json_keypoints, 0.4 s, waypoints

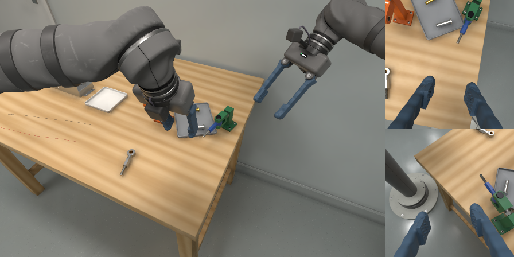R 575 -268 997, -24 57 -79, 90 43 3, 62. L 508 -24 1014, 32 -19 -93, -50 -87 0, 46. Camera 136 -12 1384, 70 -8 -71, -11 -99 0
{"right": {"points": [604.6, -335.6, 1092.0, 538.5, -285.0, 996.4, 612.5, -250.3, 998.6]}, "left": {"points": [469.5, -1.1, 1125.8, 491.5, -52.4, 1014.6, 524.4, 5.0, 1014.3]}}

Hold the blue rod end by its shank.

{"right": {"points": [589.9, -335.2, 1047.9, 561.9, -233.8, 981.5, 626.9, -235.4, 983.5]}, "left": {"points": [502.6, -28.0, 1065.2, 534.4, -92.3, 964.5, 571.7, -46.2, 964.3]}}
